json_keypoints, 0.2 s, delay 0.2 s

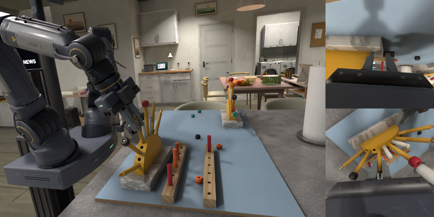R 451 -265 186, 36 27 -89, 33 86 39, 11. L 450 -87 55, 70 -20 -68, 26 97 -2, 30. Base. Camera 648 -762 361, -23 94 -25, 97 22 -7
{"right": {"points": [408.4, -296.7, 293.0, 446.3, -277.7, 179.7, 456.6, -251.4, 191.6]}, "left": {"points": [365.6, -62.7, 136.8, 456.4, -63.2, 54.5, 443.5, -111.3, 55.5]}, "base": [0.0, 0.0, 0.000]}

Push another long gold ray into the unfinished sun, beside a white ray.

{"right": {"points": [408.8, -297.6, 294.5, 444.2, -284.9, 178.2, 459.4, -245.7, 196.1]}, "left": {"points": [366.5, -62.5, 124.7, 455.0, -60.9, 40.0, 441.9, -109.0, 40.0]}}
